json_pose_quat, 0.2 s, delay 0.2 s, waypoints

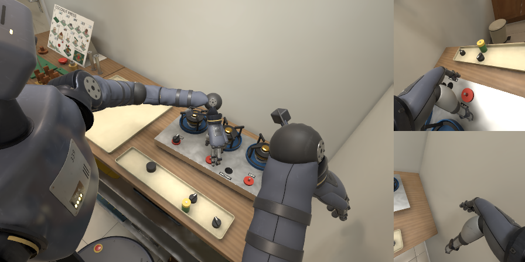R 608 -59 432, 0 0 -100, 100 0 0, 96, tips 15 -12 123, 21 106 124, 4 106 125, -13 107 122, -28 104 102. L 489 335 110, 0 0 -100, -22 97 0, 95, tips 15 10 124, 23 -100 126, 6 -99 126, -10 -40 66, -21 -39 60. Base. Camera 323 -285 871, 10 70 -71, 99 -6 9
{"right": {"position": [0.608, -0.059, 0.432], "rotation": [0.000, -0.707, -0.707, 0.001], "gripper": 0.096, "thumb": [0.015, -0.012, 0.123], "index": [0.021, 0.106, 0.124], "middle": [0.004, 0.106, 0.125], "ring": [-0.013, 0.107, 0.122], "little": [-0.028, 0.104, 0.102]}, "left": {"position": [0.489, 0.335, 0.110], "rotation": [0.002, 0.112, -0.994, 0.001], "gripper": 0.095, "thumb": [0.015, 0.010, 0.124], "index": [0.023, -0.100, 0.126], "middle": [0.006, -0.099, 0.126], "ring": [-0.010, -0.040, 0.066], "little": [-0.021, -0.039, 0.060]}, "base": [0.000, 0.000, 0.000]}

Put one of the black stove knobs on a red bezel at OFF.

{"left": {"position": [0.443, 0.228, 0.110], "rotation": [0.002, 0.272, -0.962, -0.001], "gripper": 0.041, "thumb": [0.015, -0.020, 0.124], "index": [0.023, -0.075, 0.125], "middle": [0.006, -0.071, 0.125], "little": [-0.022, -0.039, 0.060]}}
